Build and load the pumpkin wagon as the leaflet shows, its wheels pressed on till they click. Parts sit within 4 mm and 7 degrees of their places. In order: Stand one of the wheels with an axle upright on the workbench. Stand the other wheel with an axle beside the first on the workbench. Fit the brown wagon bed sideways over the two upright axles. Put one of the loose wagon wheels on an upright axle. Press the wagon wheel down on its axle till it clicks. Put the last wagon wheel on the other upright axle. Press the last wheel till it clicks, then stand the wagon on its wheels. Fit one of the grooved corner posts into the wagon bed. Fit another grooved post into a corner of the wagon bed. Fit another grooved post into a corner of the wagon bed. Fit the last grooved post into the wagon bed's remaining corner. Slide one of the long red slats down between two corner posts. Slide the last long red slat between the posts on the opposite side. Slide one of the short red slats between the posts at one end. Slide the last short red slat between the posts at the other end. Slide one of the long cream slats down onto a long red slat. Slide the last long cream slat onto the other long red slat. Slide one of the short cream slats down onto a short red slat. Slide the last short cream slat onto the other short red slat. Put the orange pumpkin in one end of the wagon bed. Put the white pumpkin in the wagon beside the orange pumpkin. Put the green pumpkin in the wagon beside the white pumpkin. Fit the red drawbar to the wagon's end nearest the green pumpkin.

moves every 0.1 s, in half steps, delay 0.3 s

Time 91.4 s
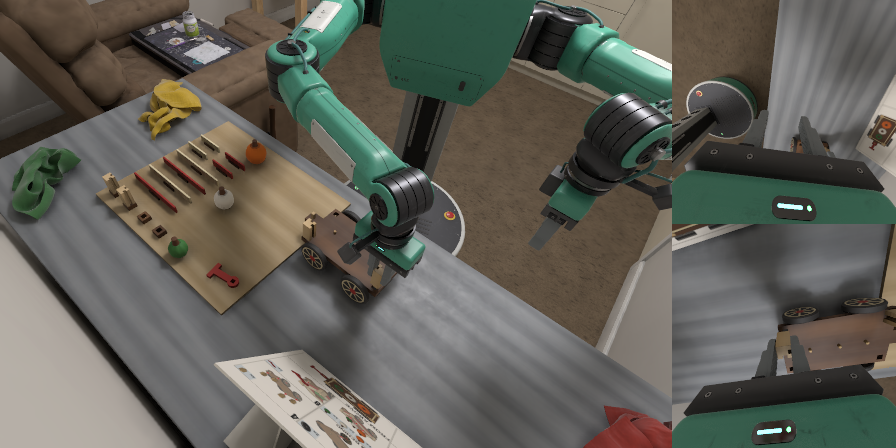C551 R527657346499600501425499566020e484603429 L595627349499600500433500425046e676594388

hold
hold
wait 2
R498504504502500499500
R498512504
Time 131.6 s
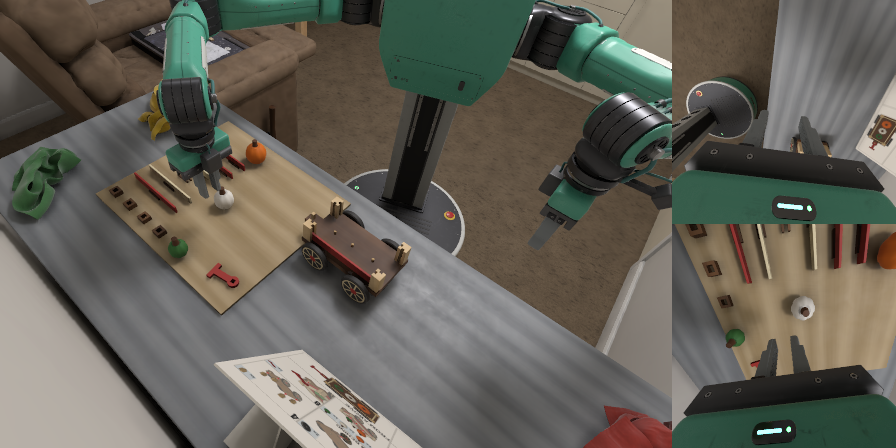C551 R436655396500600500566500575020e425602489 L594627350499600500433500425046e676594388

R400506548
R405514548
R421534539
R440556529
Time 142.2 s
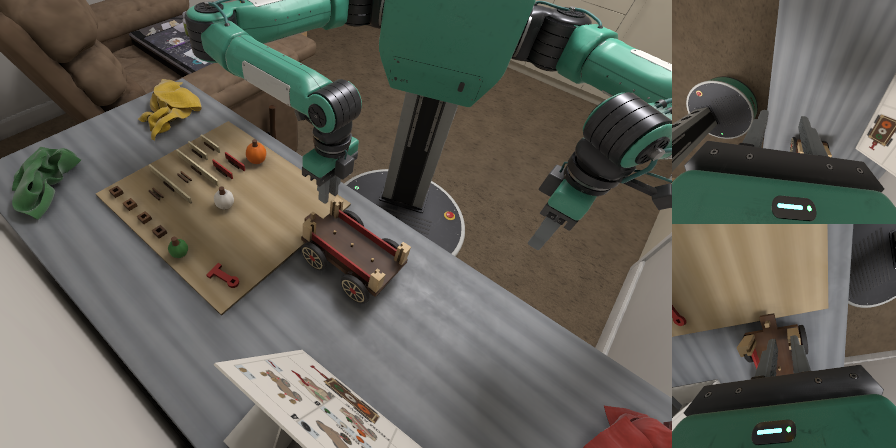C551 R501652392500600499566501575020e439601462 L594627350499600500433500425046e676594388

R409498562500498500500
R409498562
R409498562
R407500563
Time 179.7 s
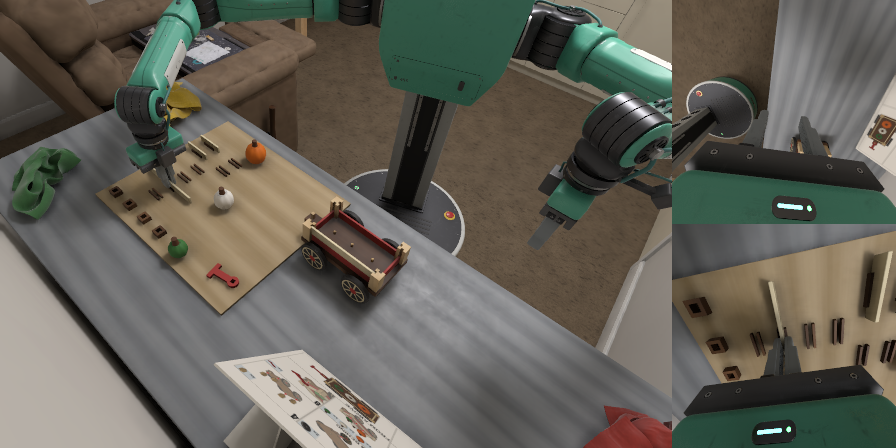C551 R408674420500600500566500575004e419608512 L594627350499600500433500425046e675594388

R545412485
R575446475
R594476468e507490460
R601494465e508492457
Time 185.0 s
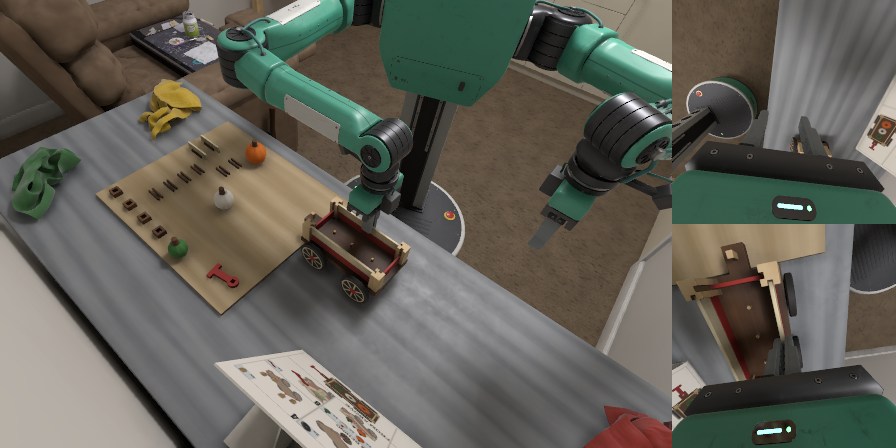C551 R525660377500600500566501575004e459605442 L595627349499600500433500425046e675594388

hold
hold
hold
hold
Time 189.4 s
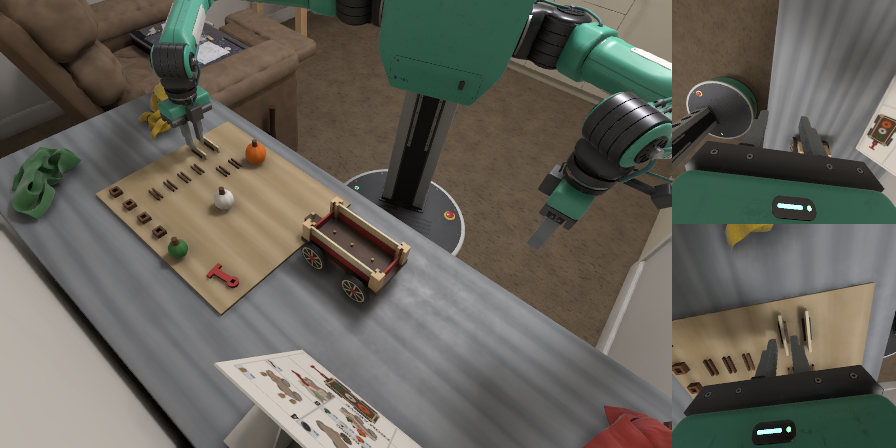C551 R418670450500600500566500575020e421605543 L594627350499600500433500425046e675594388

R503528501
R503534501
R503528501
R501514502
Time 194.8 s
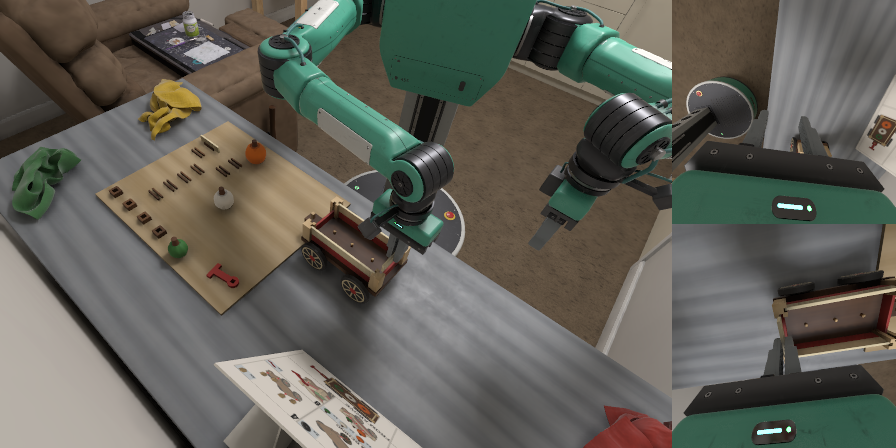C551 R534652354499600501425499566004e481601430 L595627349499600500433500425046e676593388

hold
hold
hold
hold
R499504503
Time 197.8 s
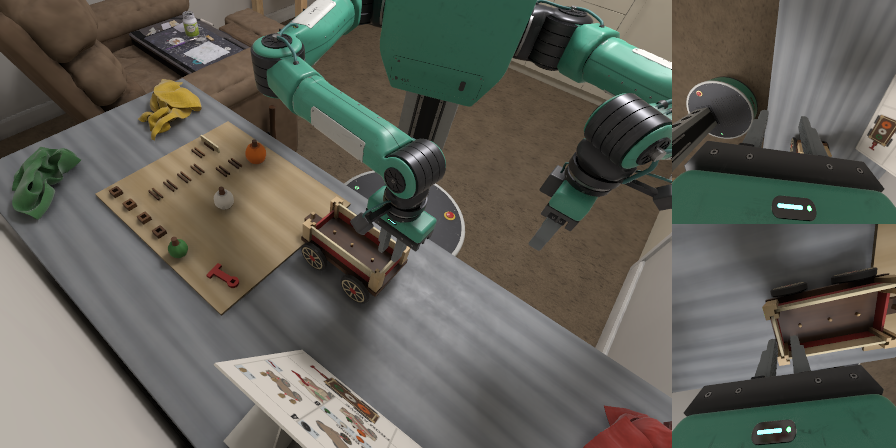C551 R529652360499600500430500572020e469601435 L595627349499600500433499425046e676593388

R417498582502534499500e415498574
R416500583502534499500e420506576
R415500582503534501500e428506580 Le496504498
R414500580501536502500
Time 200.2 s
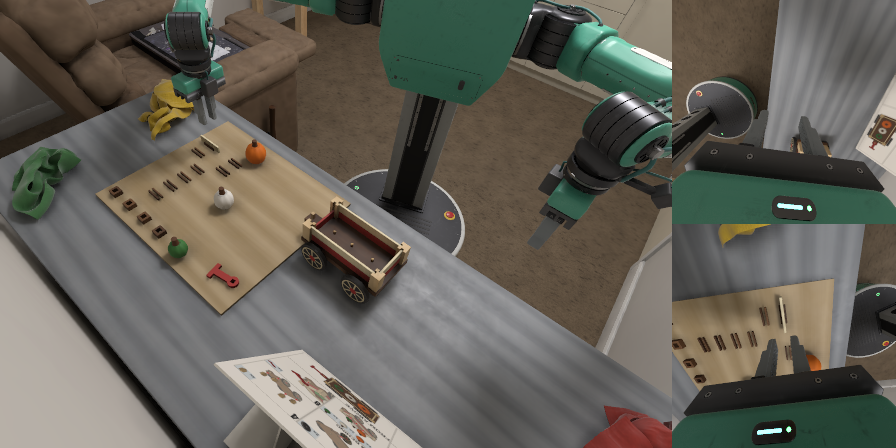C551 R426660457500600500564500577020e423603550 L594627350499600500433500425046e675594388

hold
hold
hold
hold
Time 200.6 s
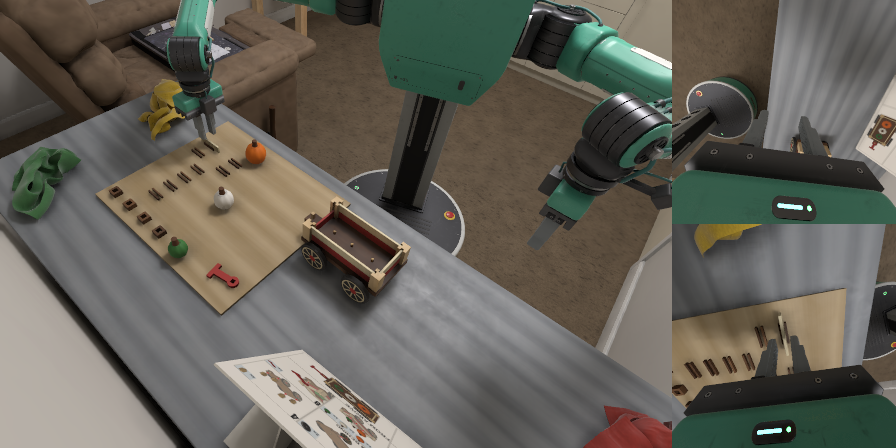C551 R425670458501600500566500576020e423603551 L594627350499600500433500425046e675594388

hold
hold
R504496500
hold
R504498500
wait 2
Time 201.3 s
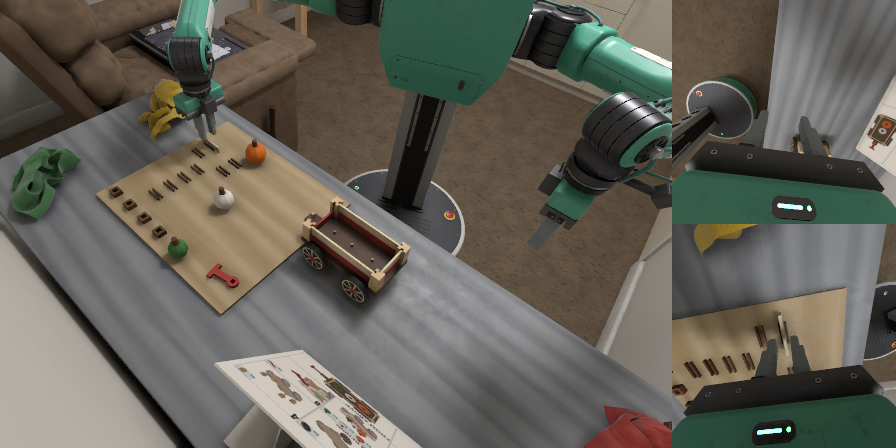C551 R425670458500600500565500576020e423603551 L594627350499600500433500425046e675594388

R501512502
R501528502
R501534502
R501528502
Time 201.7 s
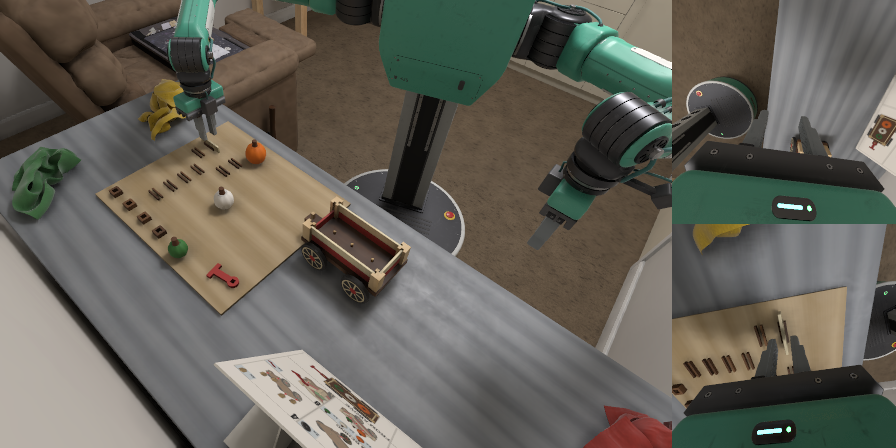C551 R425671458500600500565500576020e423603550 L594627350499600500433500425046e675594388

R501516502
hold
hold
R503496501501500502480
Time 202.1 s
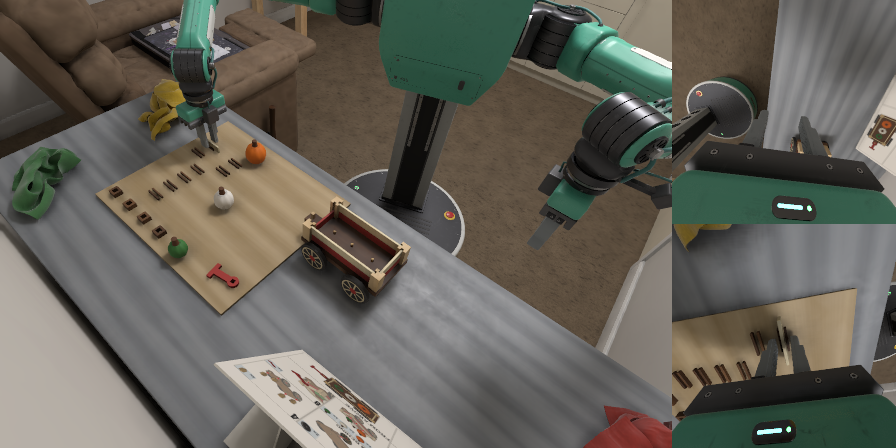C551 R425677458500600500565500576020e422604549 L594627350499600500433500425046e675594388

hold
hold
R501498502
hold
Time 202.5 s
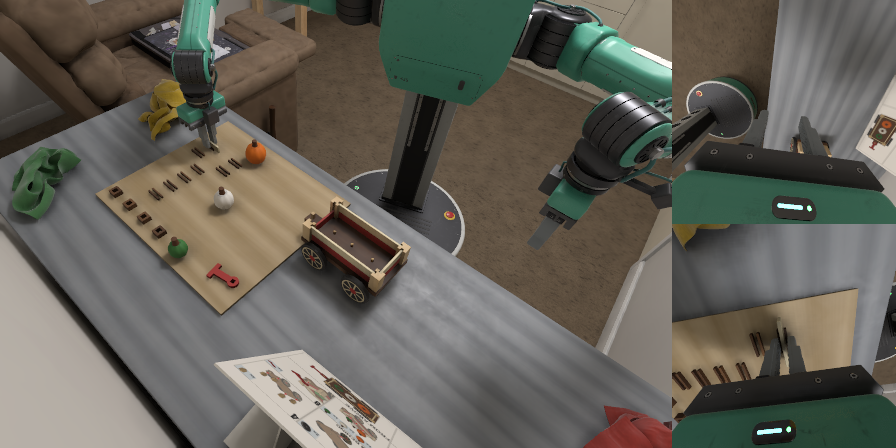C551 R425677458500600500565500576004e422604549 L594627350499600500433500425046e675594388

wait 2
R501474502
R501446502
R503416501
R506398498500498500500
R521400484500490500500
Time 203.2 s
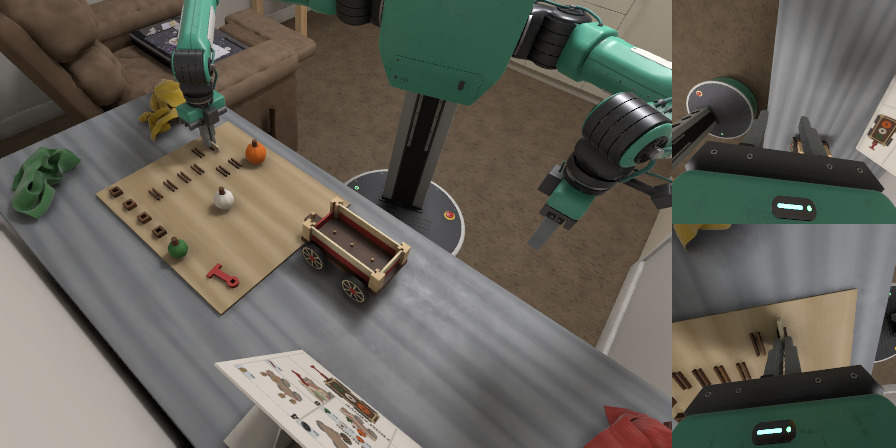C551 R425675458500600500565500576004e422604549 L594627350499600500433500425046e675594388

R538416466500478500500
R554450451500468500500
R563480440500464500500e484496424 Le497502499
R569496437500462500500e487496418
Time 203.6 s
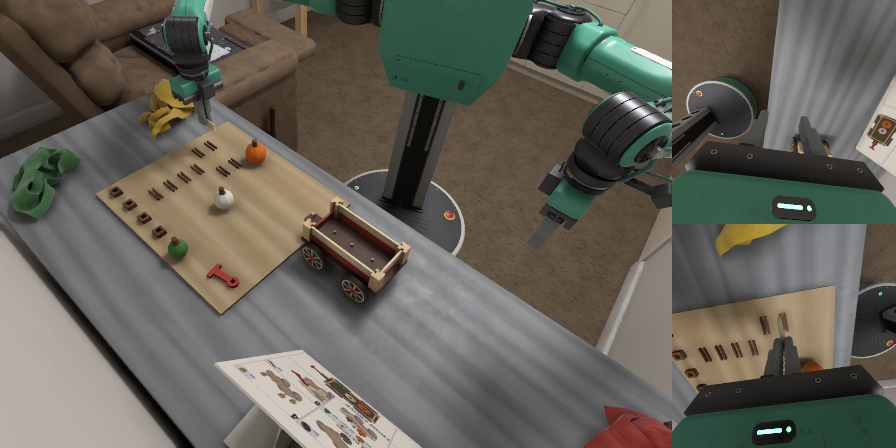C551 R427654456500600500562500579004e422603547 L594627350499600500433500425046e675594388

R569496437500462500500e491498416
R568498439500462500500e493500412
R568498439500462500500e497500411
R568498439498462501500e501500409
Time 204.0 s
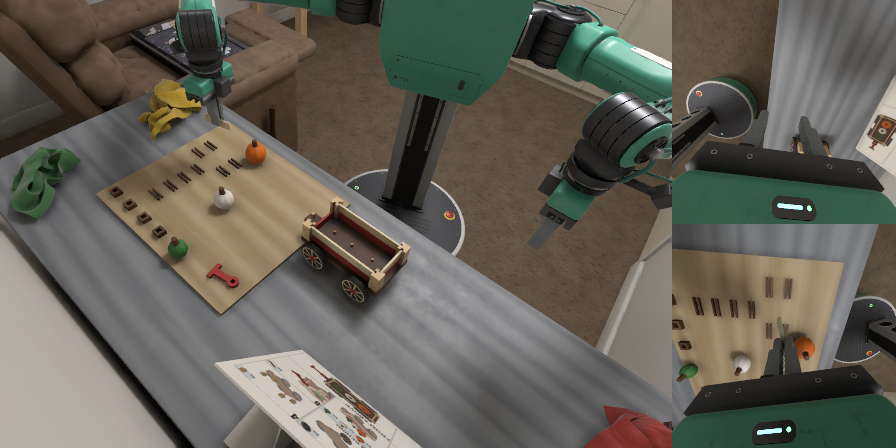C551 R440650443500600500539500592004e419602531 L594627350499600500433500425046e675594388

R567498438497462499500e505500409
R567496438499462498500e509500408
R568498439500462500500e514500408
R568498439498462501500e519500409
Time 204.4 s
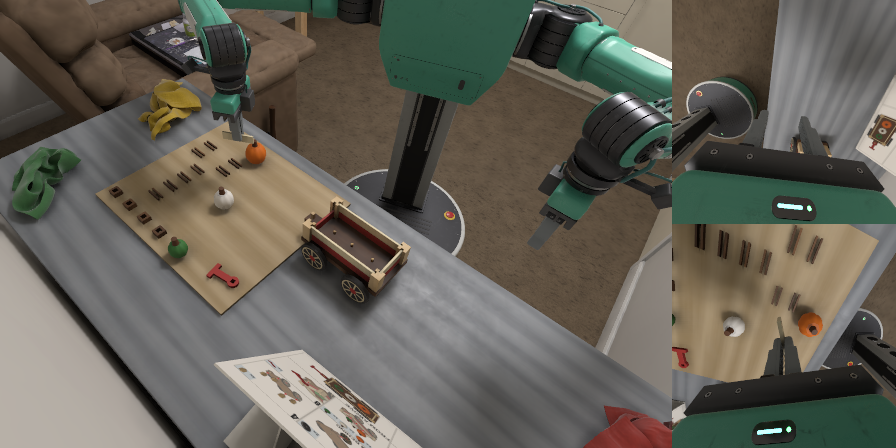C551 R454650429499600500512500599004e419602513 L594627350499600500433500425046e675594388

R567498438498462501500e522500409
R567498438500460500500e528498410 Le497502499
R565498439500462500500
R566498440499462498500
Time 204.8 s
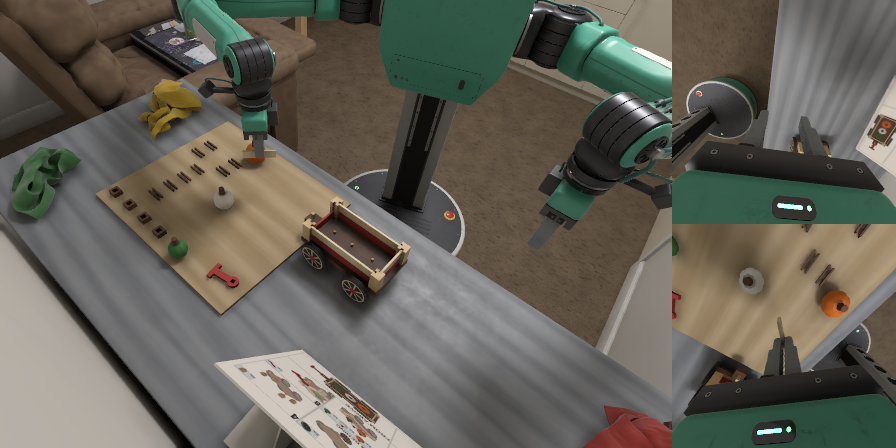C551 R468650416500600500483500599004e423602494 L594627350499600500433500425046e676594388

R568496439497462499500
R568498439498462501500
R565498439500462500500
R563500440500462500500
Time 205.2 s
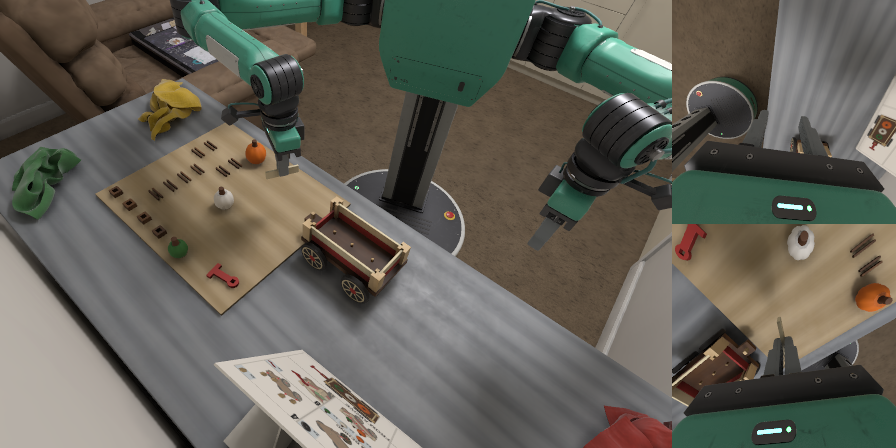C551 R482650402500600500456500590004e430602476 L594627349499600500433500425046e676594388

R561500444497464499500
R548504457497472499500
R530508473498482501500
R514508489500492500500
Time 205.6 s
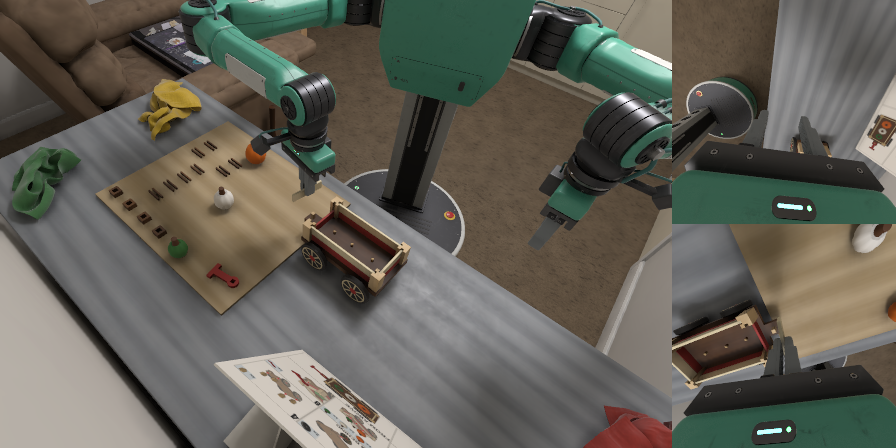C551 R494650390500600501436499577004e438602464 L594627349499600500433500425046e676594388

hold
hold
hold
hold
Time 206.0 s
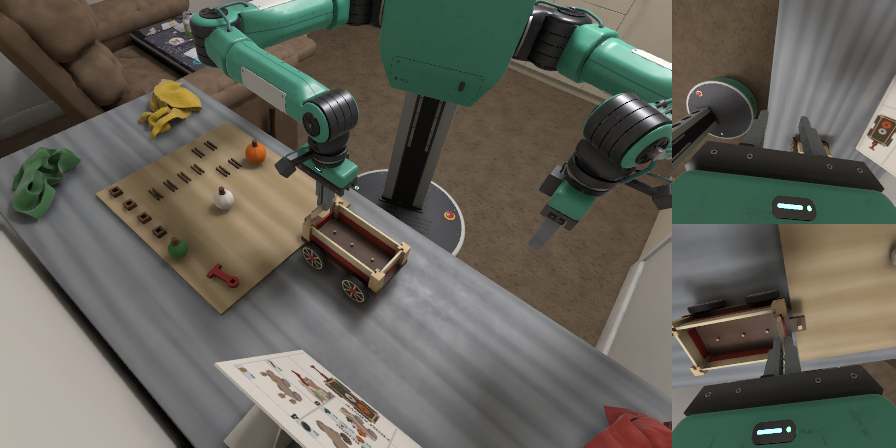C551 R501652383500600500425499566004e444602456 L594627349499600500433500425046e676594388

hold
R498500504
hold
R498498504
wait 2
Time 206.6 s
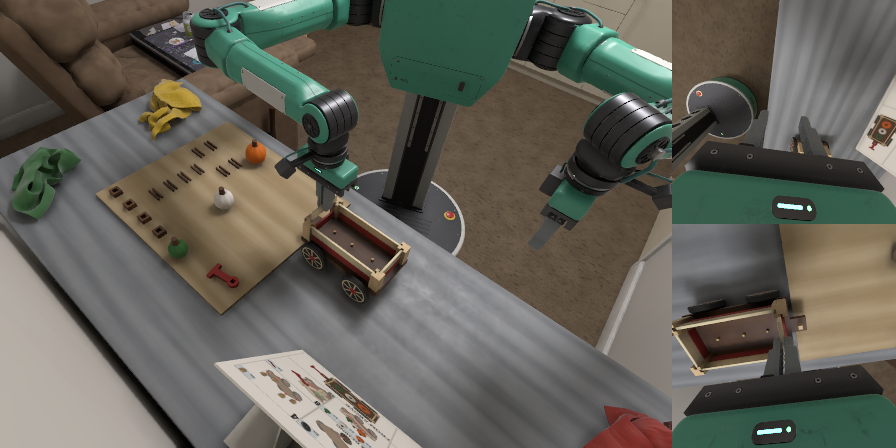C551 R501652383500600500425500566004e444603456 L594627349499600500433500425046e676594388

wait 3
R501506502
R501514502
R501516502
R499510503
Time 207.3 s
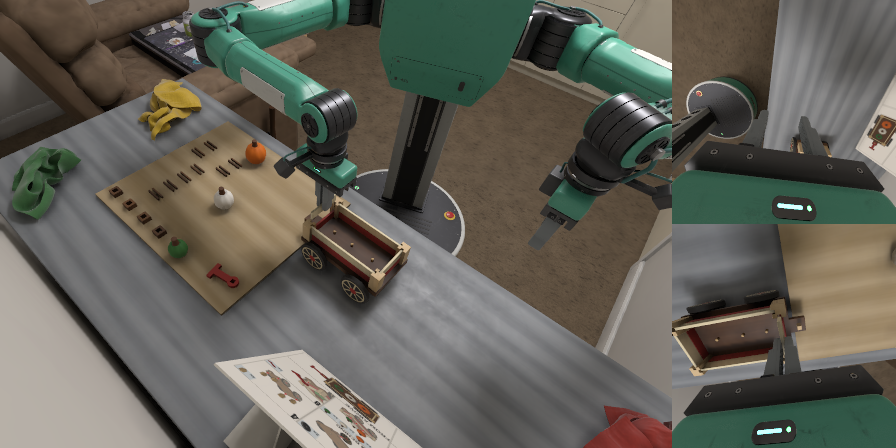C551 R501652384500600500425500566004e444603456 L594627349499600500433500425046e676594388

hold
hold
hold
R499516503
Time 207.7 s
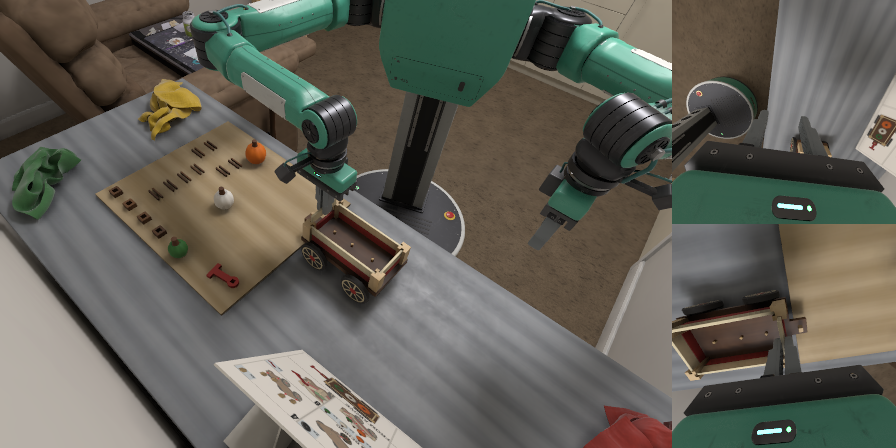C551 R501655384500600500425500566004e444604456 L594627349499600500433500425046e676594388

R499532503
R499528503
hold
hold
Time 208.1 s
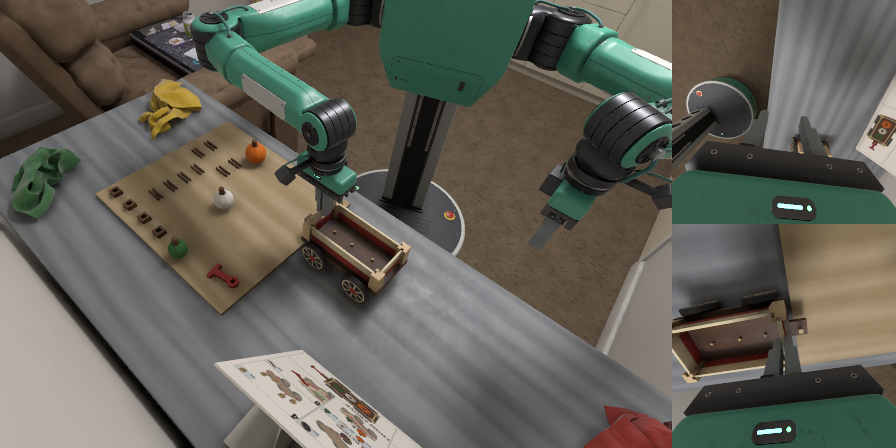C551 R501657384500600500425500566004e444605456 L594627350499600500433500425046e676594388

hold
R501498502501500502510
hold
R501498502500500500500
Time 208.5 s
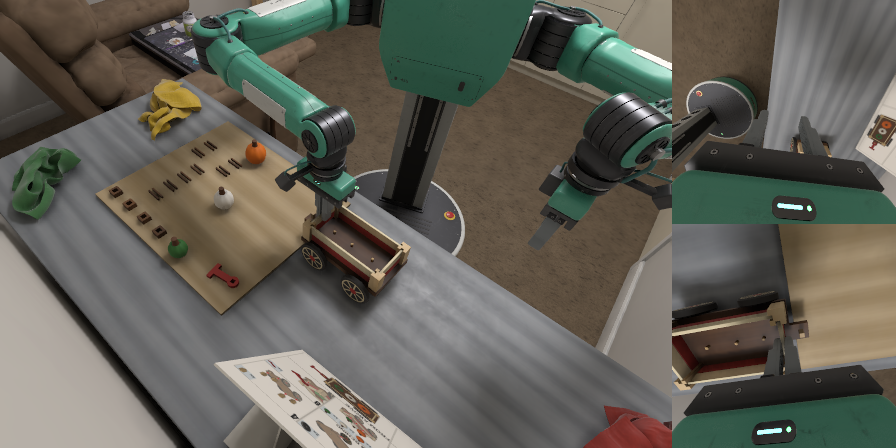C551 R501660384500600500425500566004e444606457 L594627350499600500433500425046e676594388

hold
hold
hold
R496470505e498480501
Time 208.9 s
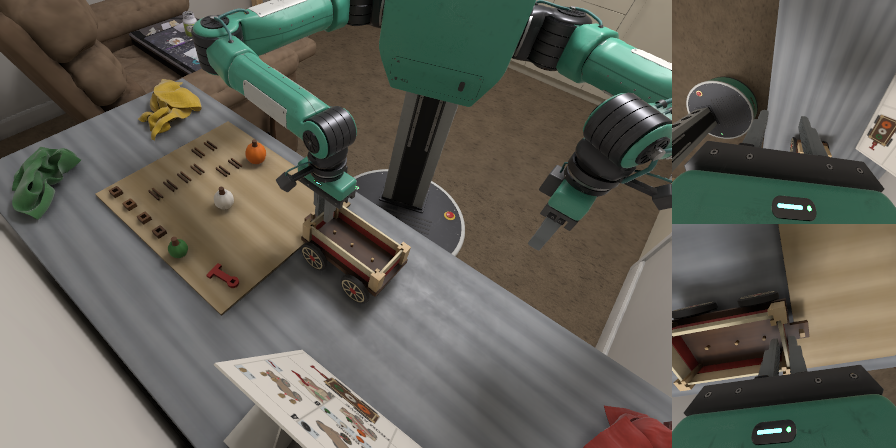C551 R501660384499600501425499566014e444606456 L594627349499600500433500425046e676594388

R489448517500500500518
R468456547
R447486577
R434500593
R432504594
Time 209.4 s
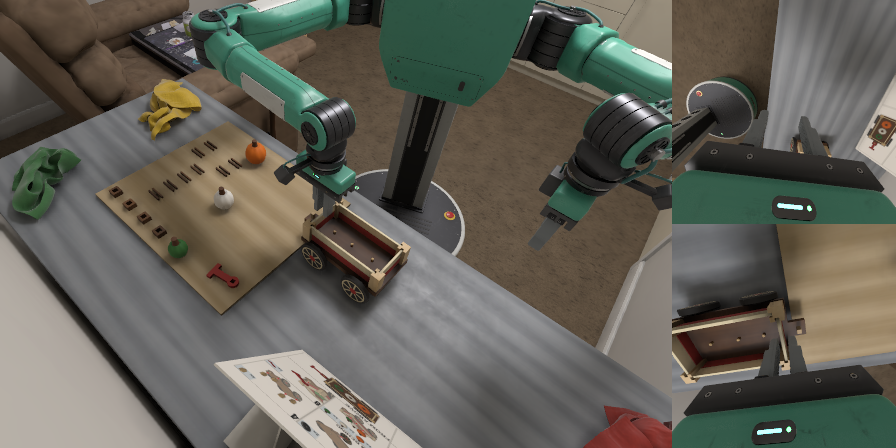C551 R500653386499600501425499566026e441602460 L595627349499600500433500425046e676594388

R434506593500500500500
R435506595
R435504595
R435504595
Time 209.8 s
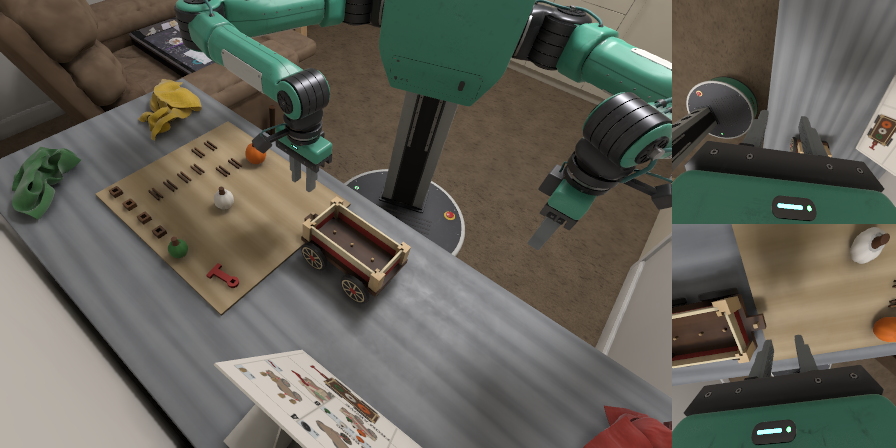C551 R486653404500600500425500566032e428603480 L594627350499600500433500425046e676594388

R435504595
R434504593500500500500e480496616
R436506592e488494617
R441508586
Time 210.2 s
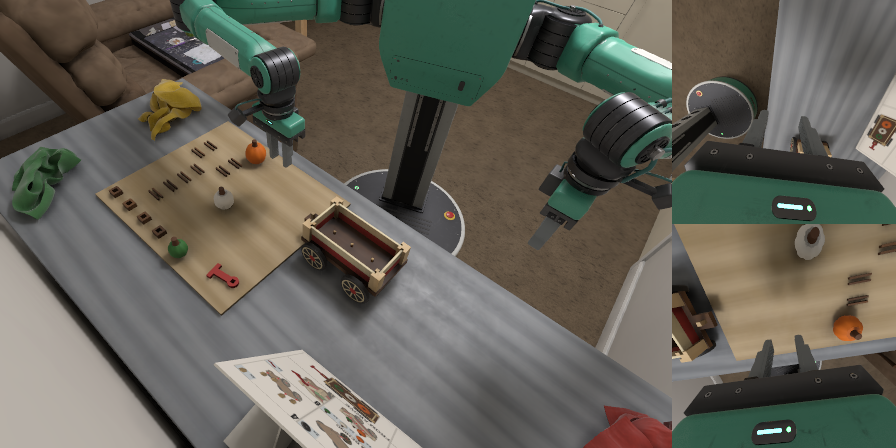C551 R473655424500600500425500566032e420604504 L594627350499600500433500425046e676594388

R457512566
R472514542
R488510518
R496504505
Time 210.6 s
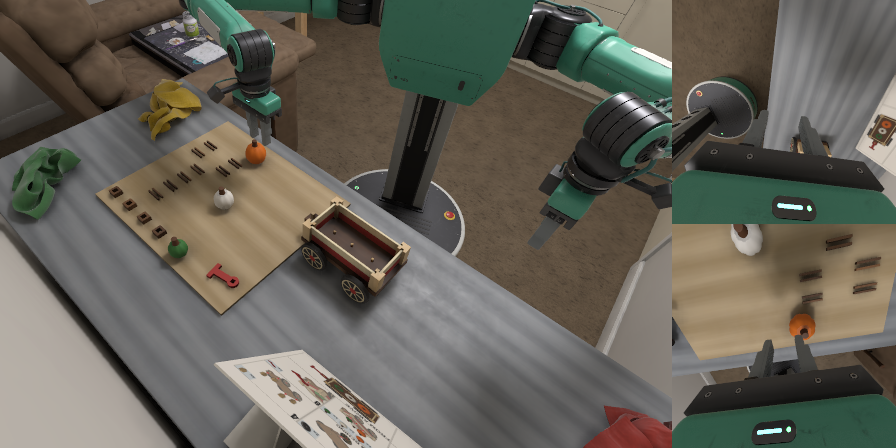C551 R459656443500600499425500566032e419604528 L594627350499600500433500425046e676594388

hold
hold
hold
hold
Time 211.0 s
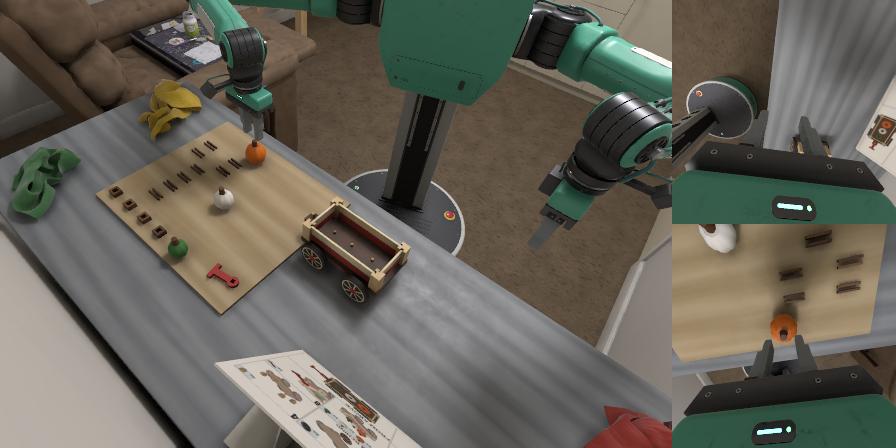C551 R457658446500600500425500566032e419604531 L594627349499600500433500425046e675594388

R503498501
hold
R503498501
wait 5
R501514502
R501530502
R500534500
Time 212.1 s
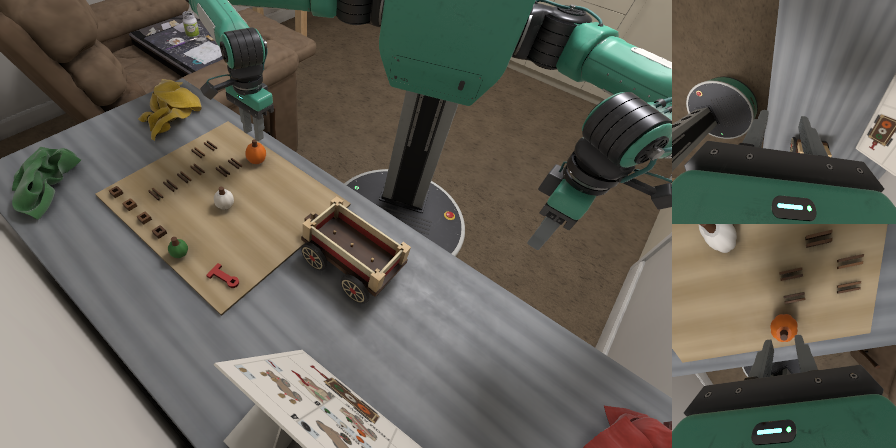C551 R457658446500600500425500566032e419604531 L594627350499600500433500425046e676594388

R502530499
R501518502
hold
hold
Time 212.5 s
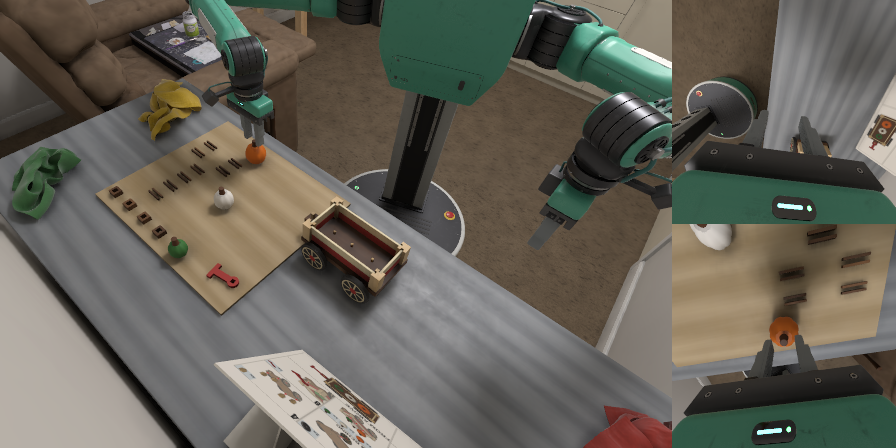C551 R457664446500600500425500566032e419605530 L594627350499600500433500425046e676594388

R503498501500500500468
hold
hold
hold
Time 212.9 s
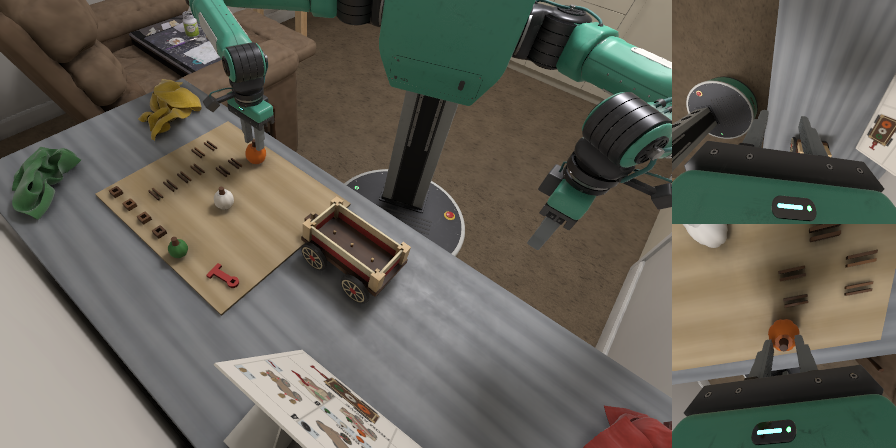C551 R457666446500600500425500566032e419605531 L594627350499600500433500425046e676594388

hold
hold
R501468502
R501436502
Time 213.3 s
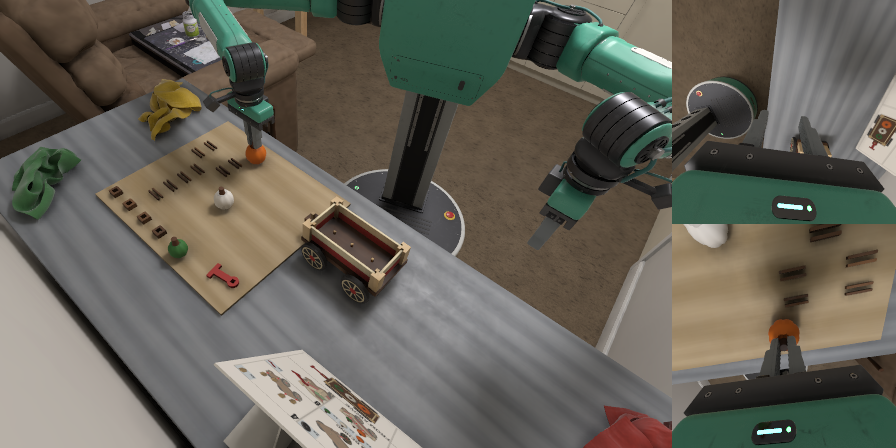C551 R457666446500600500425500566012e419605530 L594627350499600500433500425046e676594388

R503408501
R507396496
R524404475500498500500e500476448
R546428449e499474415
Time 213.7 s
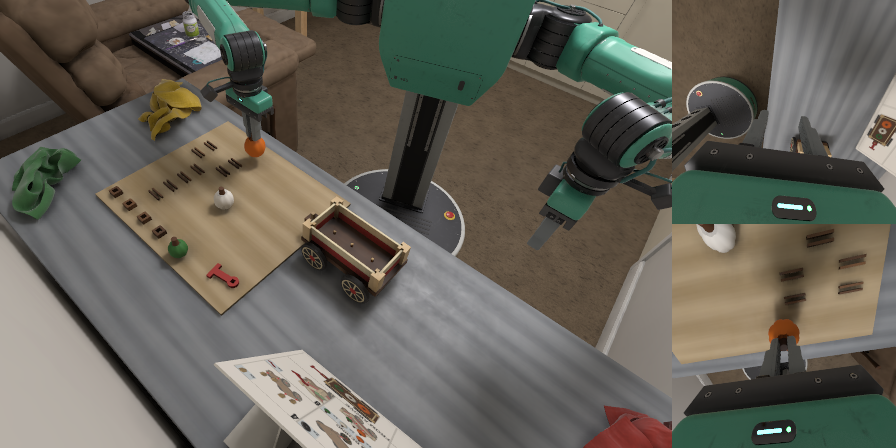C551 R457655446500600500425500566012e419604531 L594627350499600500433500425046e676594388

R563462428500496500500
R570486417500496500500
R575496413500496500500
R575498413500496500500
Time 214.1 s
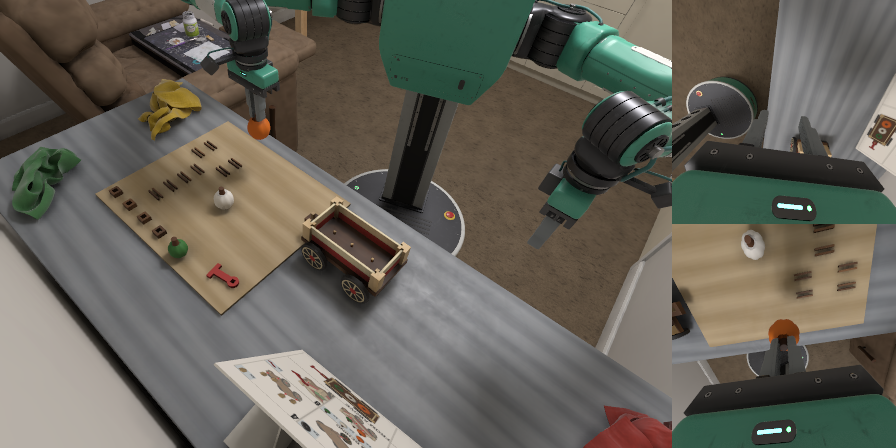C551 R465640436500600500424500565011e419599515 L594627350499600500433500425046e675594388

R574498416500496500500
R574498416498496501500e543488386
R573498414498496501500
R572498413497496499500
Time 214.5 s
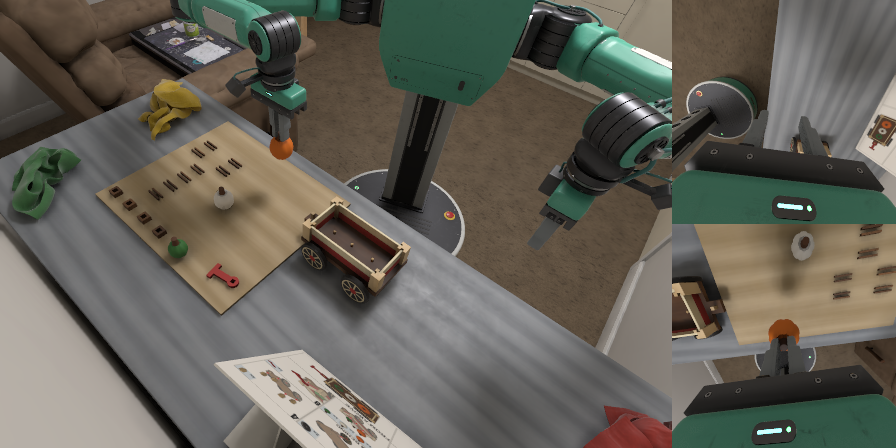C551 R480639417500600501422499563011e424598489 L594627350499600500433500425046e676594388

R572498413499496498500
R573498414499496498500
R573498414498496501500
R573498414498496501500
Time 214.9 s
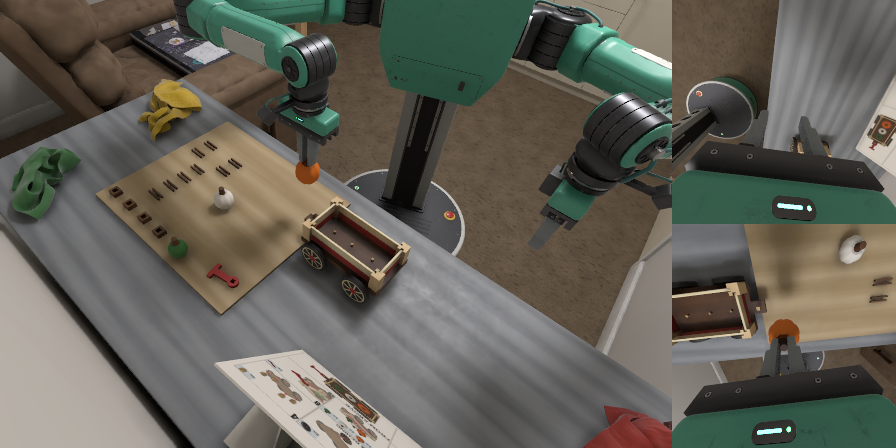C551 R494639401500600501421499561011e432596473 L594627349499600500433500425046e676594388

R572498413497496499500
R572498413497496499500
R572498415498496501500
R566500422498496501500
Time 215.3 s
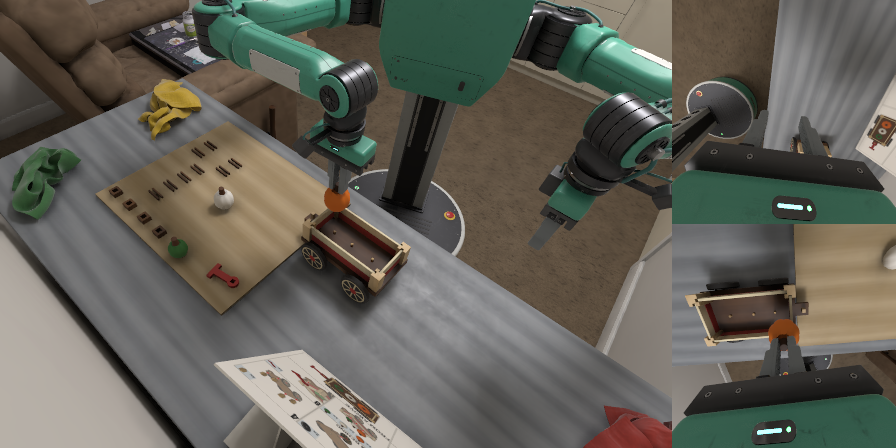C551 R511639380500600501419499558011e451596449 L594627349499600500433500425046e676594388

R549506440497496499500
R530510462
R511508483
R501502497
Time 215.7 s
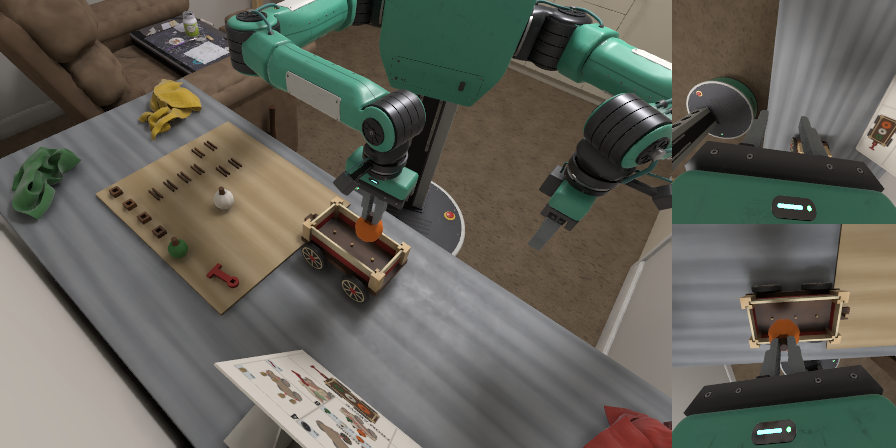C551 R525640363499600501417498556011e469595436 L595627349499600500433500425046e676594388

hold
hold
hold
hold
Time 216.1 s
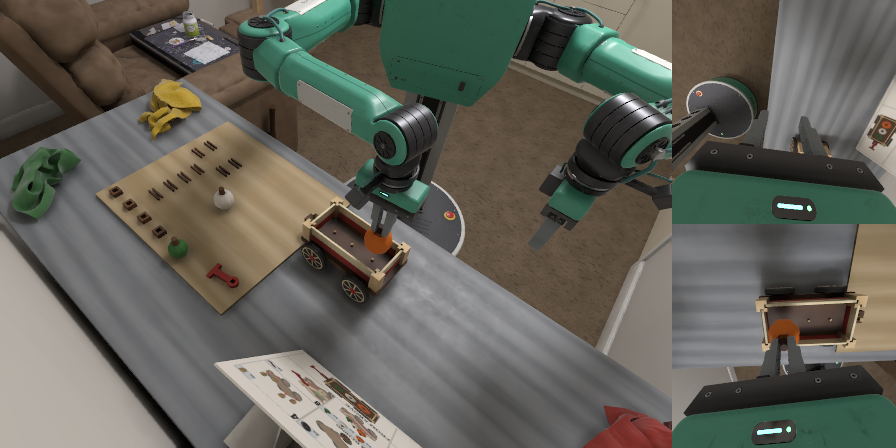C551 R527641361499600500417499556011e471596435 L595627350499600500433500425046e676594388

R497498502
R496498505
hold
hold
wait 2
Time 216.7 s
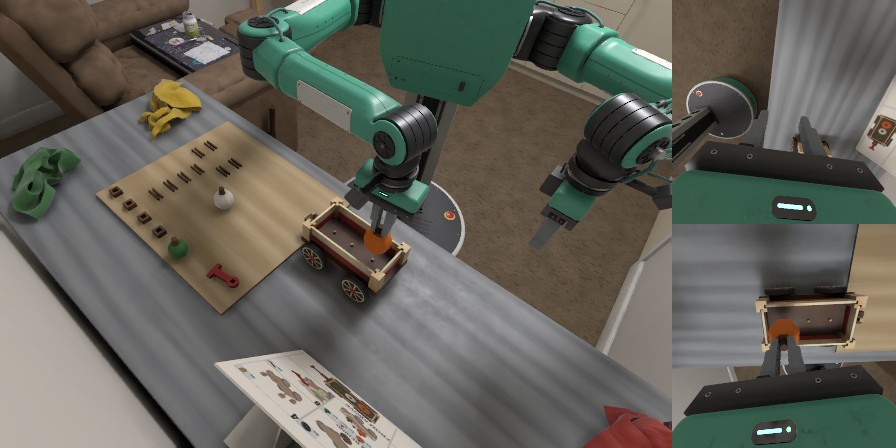C551 R526641361499600500417499556011e471596435 L595627349499600500433500425046e676594388

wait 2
R498518501
R498538501
R497544502
R497536502
R499524503
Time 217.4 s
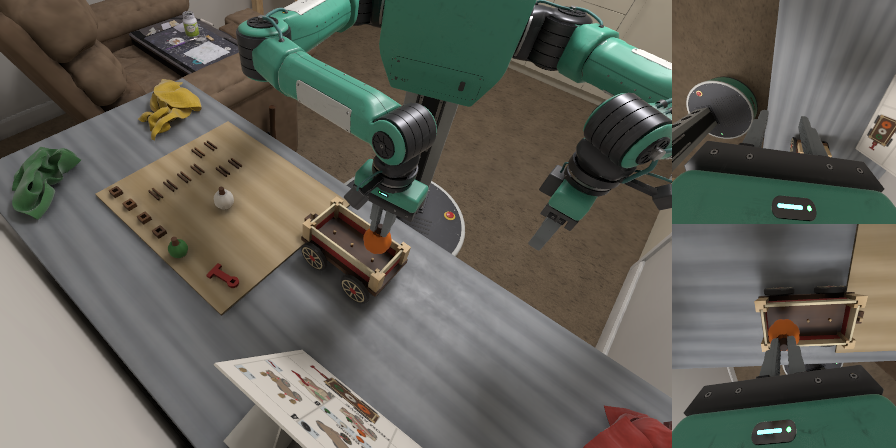C551 R526644361499600501417499556011e471598435 L595627350499600500433499425046e676594388

R499514503
R499508503
R498506504
hold
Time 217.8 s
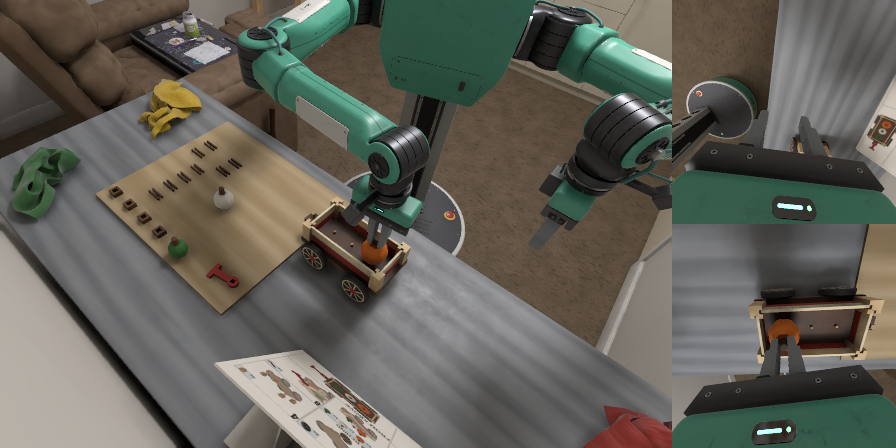C551 R526651361499600500417499556011e471601435 L595627349499600500433500425046e676594388

hold
R499498503
hold
R499500503
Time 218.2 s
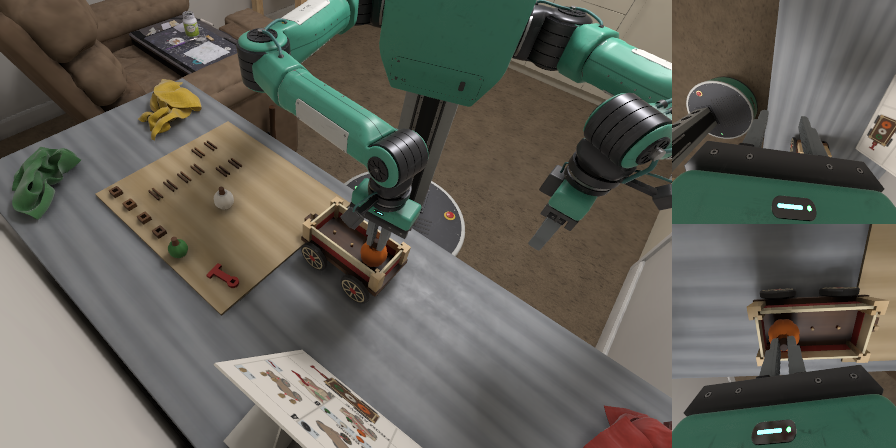C551 R526653361499600500417499556011e470601435 L595627349499600500433500425046e676594388

R499502503
R499506503
hold
hold
R498500501502500499510
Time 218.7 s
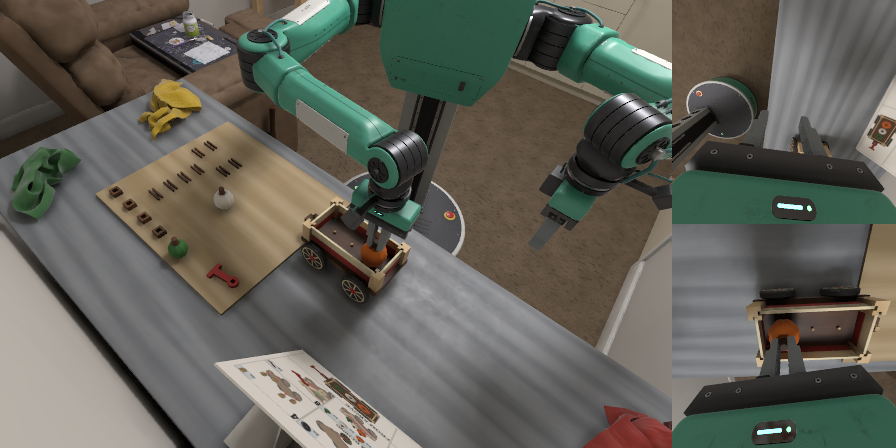C551 R526654361499600500417499556011e470602435 L595627349499600500433500425046e676594388

hold
R499500503500500500500
hold
hold
